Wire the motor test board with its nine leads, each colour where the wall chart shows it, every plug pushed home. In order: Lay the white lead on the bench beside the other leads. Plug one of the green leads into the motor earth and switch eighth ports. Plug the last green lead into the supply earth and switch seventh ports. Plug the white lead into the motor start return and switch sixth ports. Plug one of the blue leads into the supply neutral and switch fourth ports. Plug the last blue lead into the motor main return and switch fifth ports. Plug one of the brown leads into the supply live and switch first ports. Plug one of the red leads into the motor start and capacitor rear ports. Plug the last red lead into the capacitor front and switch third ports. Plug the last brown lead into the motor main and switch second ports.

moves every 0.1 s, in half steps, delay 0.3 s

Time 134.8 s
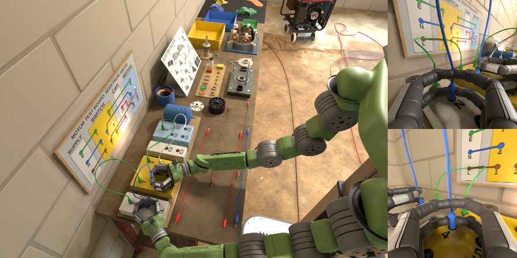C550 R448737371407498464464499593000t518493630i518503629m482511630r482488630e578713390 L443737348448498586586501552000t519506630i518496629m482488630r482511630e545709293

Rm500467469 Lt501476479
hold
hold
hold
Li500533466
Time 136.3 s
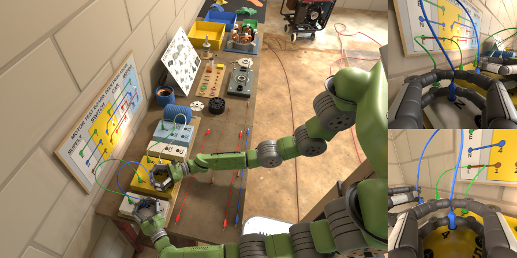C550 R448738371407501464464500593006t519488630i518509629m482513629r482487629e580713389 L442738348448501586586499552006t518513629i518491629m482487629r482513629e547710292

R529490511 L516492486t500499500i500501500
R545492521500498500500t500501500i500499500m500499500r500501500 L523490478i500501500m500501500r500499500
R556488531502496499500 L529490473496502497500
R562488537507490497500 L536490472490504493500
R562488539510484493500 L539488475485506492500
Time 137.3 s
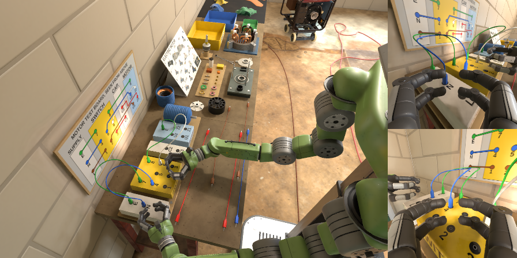C550 R469733384413512452451494587021t518482631i518519631m482519631r482482631e597711393 L455734338454518587588498547021t518518630i518481631m482481631r482518630e560711289

R550498541520478486500 L540494497475512485500
R551498543523478487500 L544496499476512487500
R552498544523478487500 L547496500474514488500
R554498545524478485500 L548500500474516486500
R555500547526478484500 L548500500472516487500
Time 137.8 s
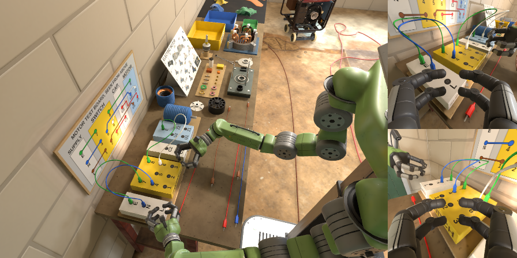C550 R483733394426532440434486574021t518482631i518519631m482519631r482482631e598706397 L466733337467543584592496539021t518518630i518481631m482481631r482518630e564708289

R559504550528476485500 L552504502470518488500
R563506555532476483500 L557508504467520487500
R569510558535476481500 L563510504465522487500
R575512562539476480500 L569514505464526488500
R580516567543478478500 L573520506460528490500
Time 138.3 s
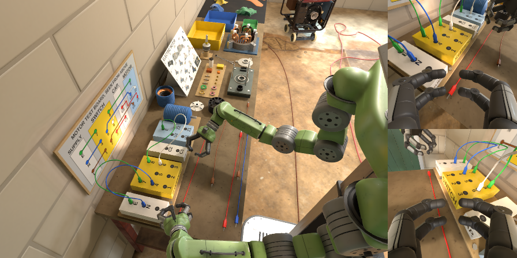C550 R499734408445557439419480555021t518482631i518519631m482519631r482482631e597701402 L480735337485568572596494526021t518518630i518481631m482481631r482518630e566703291

R584522571546480476500 L576524502456530492500
R587528572549482473500 L578530501456530496500
R585532569549486473500e504494498 L575536500456528501500e532508516
R581536564546492472500e506496495 L572538497456526505500e537516514
R578540559544496471500 L566540496459526506500
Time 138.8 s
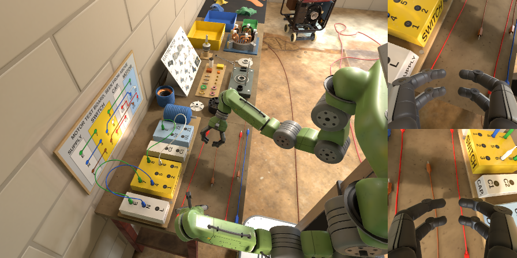C550 R522741427471587460406482531021t518482631i518519631m482519631r482482631e599697403 L500742336505591542600493504021t518518630i518481631m482481631r482518630e572700296

R572542546540498472500 L555540494464522508500
R559542532533500476500 L543536493469516510500
R539530517523502483500 L529524495479510507500
R522520505513502490500 L516514497489506505500
R508510498 L507506497496502502500
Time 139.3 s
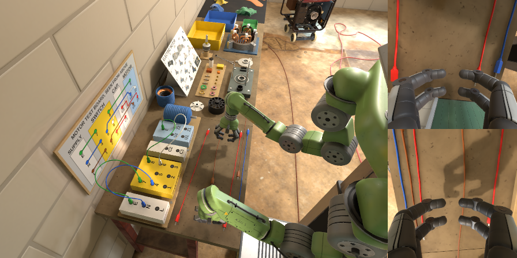C550 R542752442495600494403497524021t518482631i518519631m482519631r482482631e605700398 L516752334502600505599499485021t518518630i518481631m482481631r482518630e583704297

hold
hold
R502498499
hold
L502500499
R501500497 L502502499
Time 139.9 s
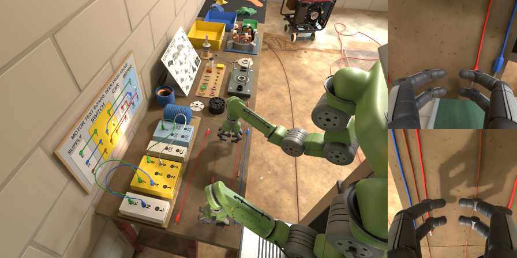C550 R545755443500600500403500524021t518482631i518519631m482519631r482482631e606702396 L518754333500600500598500482021t518518630i518481631m482481631r482518630e584705297

hold
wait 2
B497498500
B487491500
B474482501
B463474501
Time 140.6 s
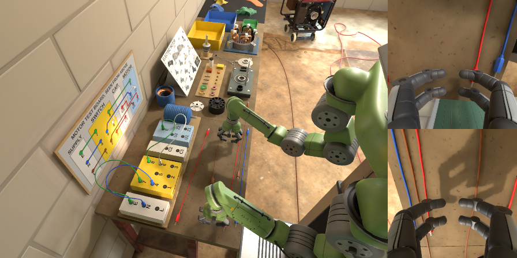C550 R545755443500600500403500524021t518482631i518519631m482519631r482482631e607702397 L518755333500600500598500482021t518518630i518481631m482481631r482518630e585705297

B458471501
B460472501
B467477501
B480485500
hold
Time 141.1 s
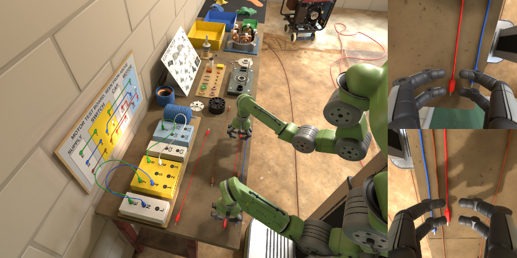C550 R565754450499600500403500524021t518482631i518519631m482519631r482482631e628702404 L538754340500600500598500483021t518518630i518481631m482481631r482518630e607705304

L485508492
hold
hold
hold
hold
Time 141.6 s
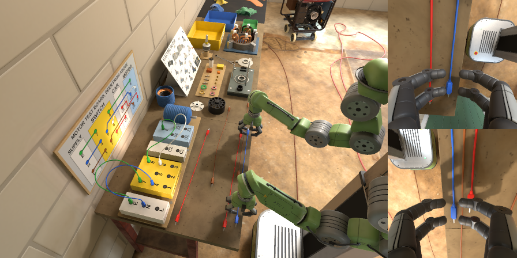C550 R572755453500600500403500524021t518482631i518519631m482519631r482482631e633702407 L545755343500600500599500483021t518518630i518481631m482481631r482518630e612706307

hold
hold
hold
hold
R502502499502500504500 L499502494500502500500
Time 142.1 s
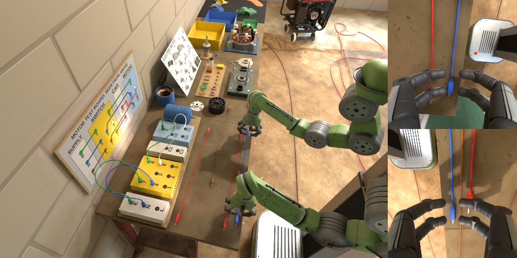C550 R573755453499600500403500524021t518482631i518519631m482519631r482482631e633702407 L546754344500600500598500483021t518518630i518481631m482481631r482518630e612705307

R505506502502500508500 L500504491
R507514501503500512500 L502512490500504500500
R505522502504502514500 L499524489500508500500
R503526501504502514500 L498530492500508500500
R502526499503500512500 L498530496
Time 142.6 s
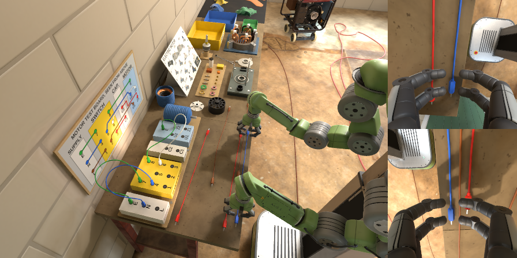C550 R572756454496600501403496524021t518482631i518519631m482519631r482482631e636704405 L545756342500600500598500482021t518518630i518481631m482481631r482518630e612706307

R502518499 L499522498501502502500
R502510499 L502514499
L504506498
R504506498500500500500
Lr500501501
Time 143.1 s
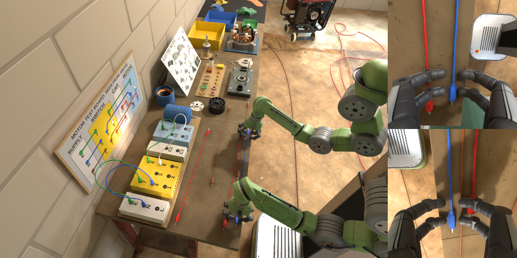C550 R572762454486599503404486524020t518482631i518518630m482519631r482482631e640707403 L544763341500600501597500477021t518518630i518482630m482482630r482518630e613709306

Rt500502500i500499501m500497500r500503500 L502504499499500498500t500498501i500502501m500502501r500498501
Rt500504500i500496501m500495500r500505500 Lt500496501i500505501m500504501r500496501
Rm500495500 Lt500496500i500505500m500505500
Rt500503500i500496500m500495500r500505500 L504506498t500496500i500505500m500505500r500495500
Rt500503500i500496500m500495500r500505500 Lt500497500i500505500m500505500r500495500
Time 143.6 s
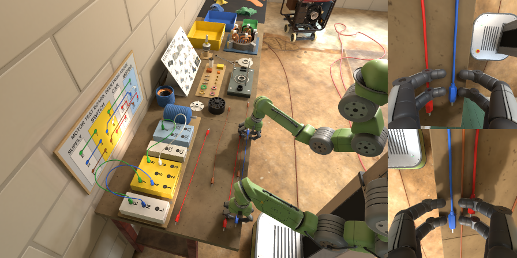C550 R573762454486599503404485524018t518483630i518517630m482517631r482484630e640707402 L544762341500600500597500477019t518517630i518482631m482482630r482517630e612709306

Rt500503500i500496500m500500499r500499500 Lt500497500i500505500m500499500r500500501
Rt500503500i500496501m500501499r500499500 Lt500497500i500505500m500499500r500501500
Rt500504500i500496501 Lt500497500i500505500
Rt500504500i500496501 Lt500497500i500505500
Rt500504500i500496501 Lt500497500i500505500
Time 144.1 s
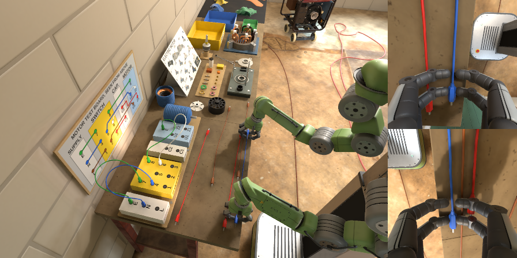C550 R572762454485599504404485524007t518488630i518511630m482514631r482487631e640707402 L545763341500600500597500477005t518511630i518490630m482486630r482514630e613709306

Rt500504500i500496501 Lt500496500i500505500
Rt500504500i500496500 Li500505500
Rt500502499i500499500 Lt500496497i500508496m500507497r500493497
Rt500510492i500485489m500485492r500516491 Lt500486489i500522483m500522486r500478486
Rt500519484i500472476m500472480r500528479 Lt500478481i500532469m500532473r500468473
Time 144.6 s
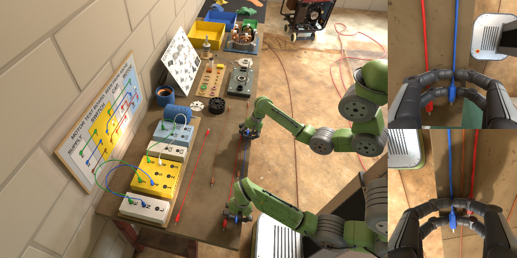C550 R573761454485599503404485524000t518493632i518507631m482514630r482486631e640707402 L544762341500600501597500477000t518509631i518493631m482485631r482515630e613709306

Rt500520483i500471474m500472478r500528478 Lt500476479i500533465m500533470r500467470
Rt500520483i500471474m500471477r500528478 Lt500479483i500530471m500531475r500469475
Ri500470474 L502504499i500531471
Rt500520482i500470473m500470476r500529477 Lt500479482i500531470m500532475r500469475
Rt500521482i500469472m500470475r500530476 Li500532469m500532474r500468474
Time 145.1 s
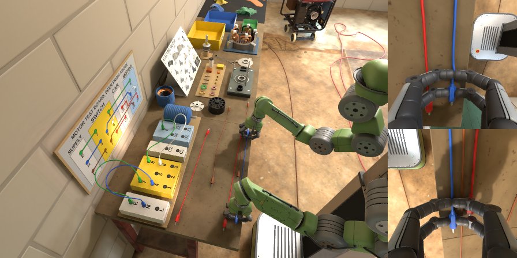C550 R573761454485599503404485524000t518494631i518506630m482513630r482489629e640707402 L545763341500600500597500477000t518506629i518496629m482488628r482511628e613709306

R500508500t500521481i500469471m500469474r500530475 Lt500478481i500532468m500533473r500468473
Rt500522481r500531475 Lr500467473
Rt500522480i500468470m500468473r500531474 Lt501478481
Ri500468469m500468472r500532473
Rt500523479i500467468m500467471r500532472
